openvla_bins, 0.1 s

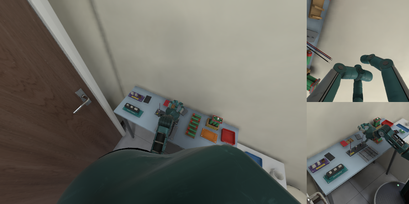R 168 13 761, 48 -61 63, 8 -68 -73, 19, tips 0 22 122, 13 8 152, -13 8 153. Base. Head -35 55. Camera 824, 0 -57 -82

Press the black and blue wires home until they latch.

127 129 127 128 128 128 32 128 128 128 128 128 128 128 128 128 128 128 128 128 128
